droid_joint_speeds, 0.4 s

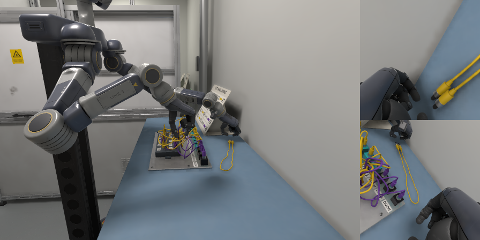R joints 87 53 -77 116 64 -78 -7, 421 -289 175, 0 0 -100, 91 43 0, 12, tips 15 27 124, 15 66 125, 6 44 74, -10 40 66, -21 39 60. L joints -2 58 -50 34 17 -49 16, 709 66 27, 8 25 -97, -95 30 0, 10, tips 17 -29 106, 18 -65 108, 6 -43 75, -10 -40 66, -21 -39 60. Torso joints 669. Base. Camera 384 -953 405, 5 96 -26, 100 -5 -1

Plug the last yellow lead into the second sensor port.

[0.00, 0.00, 0.00, 0.00, 0.00, 0.00, 0.00, 0.87, 0.000, 0.000, 0.000, 0.000, 0.000, 0.000, 0.000, 0.000, 0.000, 0.000, 0.000, 0.000, 0.000, 0.000, 0.000, -0.08, -0.02, 0.01, -0.23, 0.00, 0.20, -0.01, 0.90, 0.000, 0.000, 0.000, 0.000, 0.000, 0.000, 0.000, 0.000, 0.000, 0.000, 0.000, 0.000, 0.000, 0.000, 0.000, 0.000, 0.000, 0.000, 0.000]
